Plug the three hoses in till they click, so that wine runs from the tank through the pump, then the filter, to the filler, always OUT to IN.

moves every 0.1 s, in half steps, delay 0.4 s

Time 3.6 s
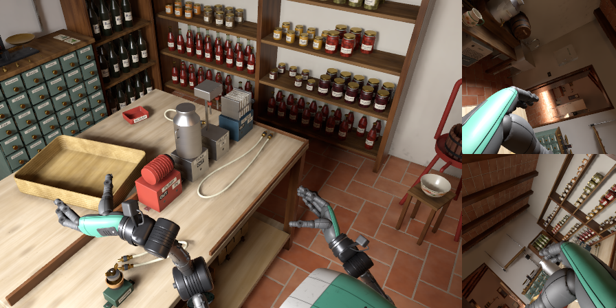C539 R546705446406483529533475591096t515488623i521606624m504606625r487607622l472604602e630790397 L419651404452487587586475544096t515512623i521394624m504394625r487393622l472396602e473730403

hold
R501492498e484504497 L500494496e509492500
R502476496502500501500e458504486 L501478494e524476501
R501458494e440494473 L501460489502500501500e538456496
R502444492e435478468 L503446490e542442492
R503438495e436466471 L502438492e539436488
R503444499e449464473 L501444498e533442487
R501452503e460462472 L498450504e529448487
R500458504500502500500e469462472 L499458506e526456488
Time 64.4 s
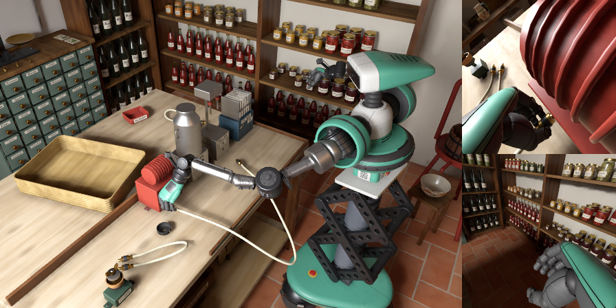C539 R601744707448584516508487599031t515524624i521570626m504570625r488570622l473573609e703741675 L436789532503598520572484568012t520467625i522437627m503443626r488449620l472447609e533738507

hold
hold
L495498506498498495500
L491498509495494491500t501461481i499526490m501511495r500501499
L489498513t503453473i499531486m502514493r500503499
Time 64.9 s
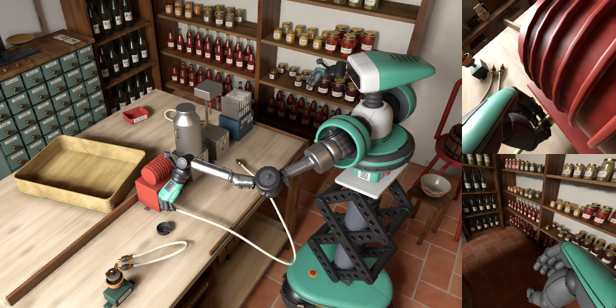C539 R601744707448584516508487599031t515524624i521570626m504570625r488570622l473573609e703741675 L435789532503598520572484568012t519467625i521437627m503443626r488449620l472447609e532738508

L487498513
L488498514t503452472i495532485m501515492
L486498515
L483500516
L482500518
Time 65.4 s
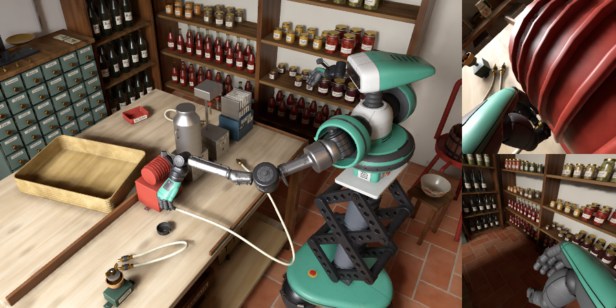C539 R601744707448584516508487599031t515524624i521570626m504570625r488570622l473573609e703741675 L434789533507598518569483570012t519467625i523438627m505443626r488449620l472448609e530738513

L481500520
L478500522t506451471i498532485m502516492r501504499l500501500
hold
L481500520
L488500516
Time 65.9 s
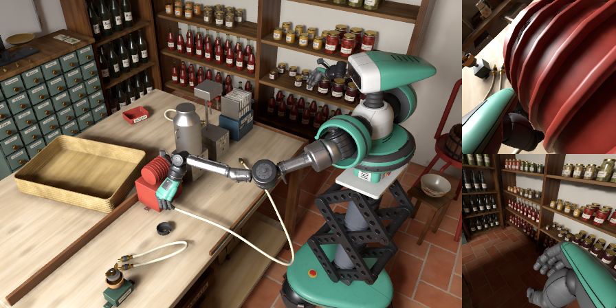C539 R601744707448584516508486599031t515524624i521570626m504570625r488570622l473573609e703741675 L433789533507598517569483571012t516468625i521439627m503443626r488449621l472448609e529737518

L495500511
L501500507
L506500505
L504500504
hold
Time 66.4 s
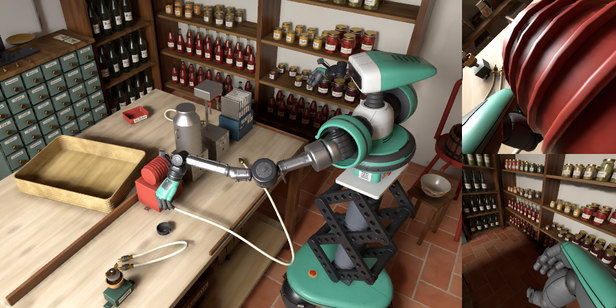C539 R602744707448584516508486599031t515524624i521570626m504570625r488570622l473573609e703741675 L433789533507598517569483571012t516468625i521439627m504443626r488450621l472449609e529737519

hold
hold
L495500506
L491500505
L486500506
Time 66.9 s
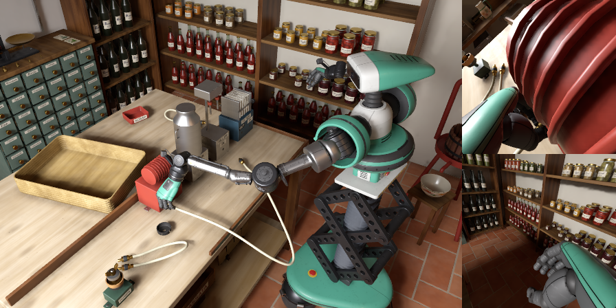C539 R601744708448584516508487599031t515524624i521570626m504570625r488570622l473573609e703741675 L434789533506598517569483570011t519467625i521438627m505443626r489451620l472449609e530738514

L480500508
L479500512
L477500515
L475498519
L474496521
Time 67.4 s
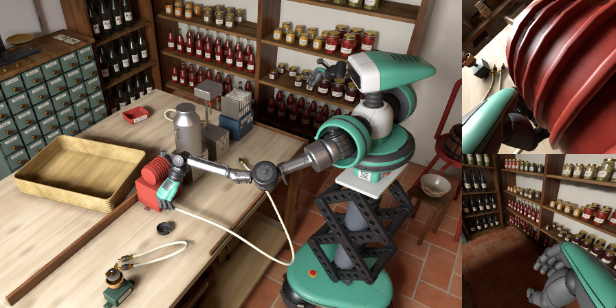C539 R601744707448584516508487599031t515524624i521570626m504570625r488570622l473573609e703741675 L434789533507598517569483570012t518468625i521439627m505444626r489451621l472449609e529737517

L475500523
L476504526
L479502530
L481500529
L479500525
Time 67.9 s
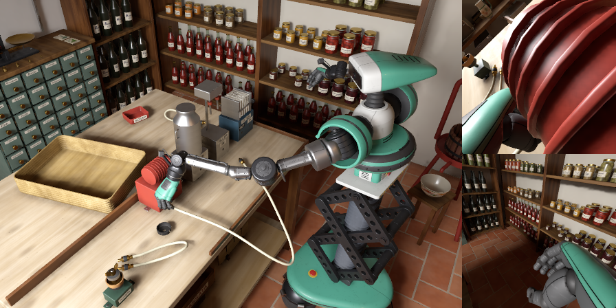C539 R602744707448584516508486599031t515524624i521570626m504570625r488570622l473573609e703741675 L433789533508598517568482571012t515470625i520441627m505444626r489452620l472449609e528736521

L479500521
L488500514
L497500510
L504502506
L506500505
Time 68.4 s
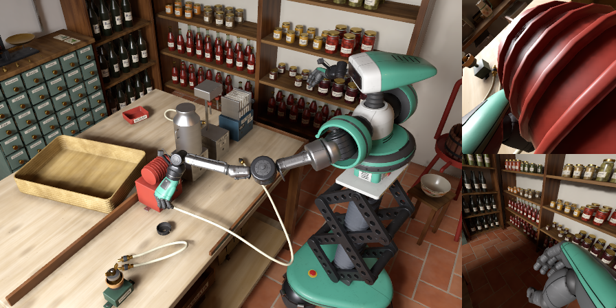C539 R602743707448584516508486599031t515524624i521570626m504570625r488570622l473573609e703741675 L432789534508598517568483571012t516470625i520441627m505444626r489452620l472449609e528736522

L505500507
hold
hold
hold
L504500502
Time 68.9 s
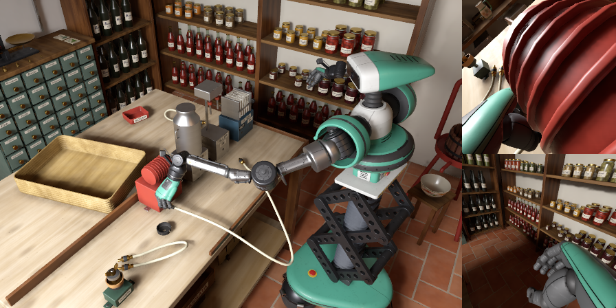C539 R601744707448584516508486599031t515524624i521570626m504570625r488570622l473573609e703741675 L433789534506598517569483570012t519468625i521439627m505444626r489452620l472449609e529738516

L507500499
L507500499
hold
hold
L502500501t501455475i498530487m500514493r499499500l500499500
L502498501t498470488i499521492m499508496r499496501l500497500
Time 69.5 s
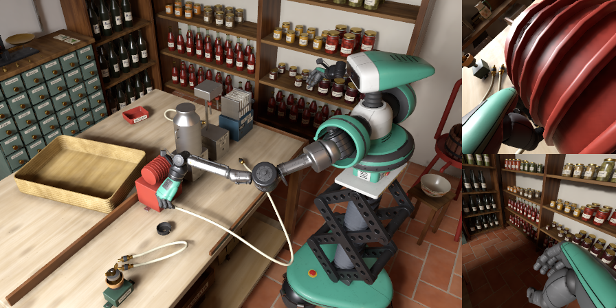C539 R601744708448584516508487599031t515524624i521570626m504570625r488570622l473573609e703741675 L434789534506598518570483570011t520467625i521438627m505444626r489453620l472449609e530738514

L503492499t495494497i499504497m499497498r499486502l499491500
L507484499t494508499i499493498m499489499r500483501l500483500
L522470500t493511499i499492497m499486499l500486500e509488464
L540460504t495512499i500492498m499488500r500489500l500491500
L550454507t499505500i500497500m499495500l501494500
L553454510m500500501
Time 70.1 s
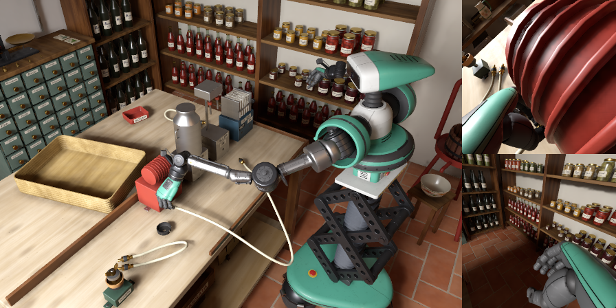C539 R601744707448584516508487599031t515524624i521570626m504570625r488570622l473573609e703742675 L434789534506598518570483570012t520467625i522436627m505443626r488448621l472445609e530738514

L556456518500502500500t501498501
L560462527499504502500
L568472547500506504500t501499500
L575482564500510509500
L582492578499512511500
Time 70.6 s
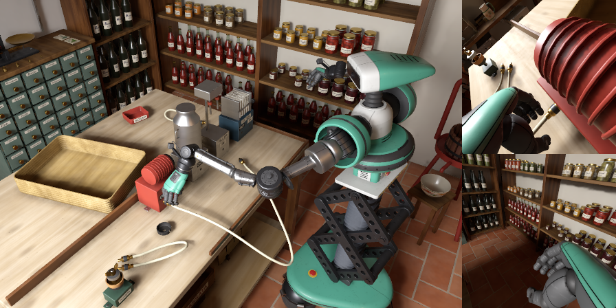C539 R601744707448584516508487599031t515524624i521570626m504570625r488570622l473573609e703741675 L443779535506598518570483570034t514478624i521429625m504429625r488430621l473429610e533735503

L582498583499514511500
L583500585501514512500
L583500585501512512500
L581500585500512513500e495520515
L580500586500514513500
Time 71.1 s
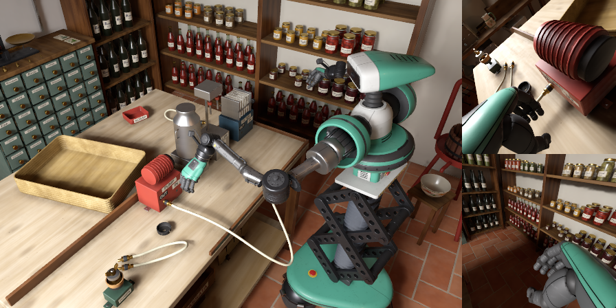C539 R601744707448584516508487599031t515524624i521570626m504570625r488570622l473573609e703741675 L460773547500599517575489566031t515476624i521430625m504430626r488430621l473428609e537730493

L581500585501514512500
L581500585499514511500
L579500584499512511500
L581502585500512513500
L579502584500512513500
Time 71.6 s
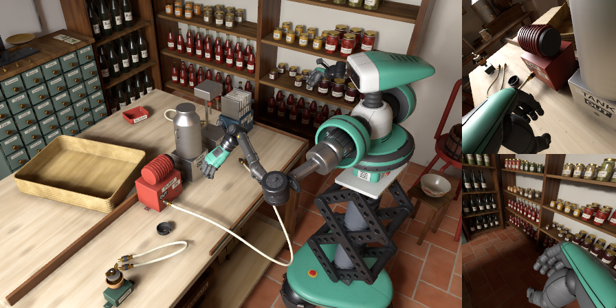C539 R601744707448584516508487599031t515524624i521570626m504570625r488570622l473573609e703742675 L480773568491598517582498557031t515476624i521430625m504430626r488430621l473428609e537734495

L578504581499514511500e497540570
L569512572500510509500e498530564
L558524558501508507500e495512551
L546542543500504504500e497512538
L535550533e504518529
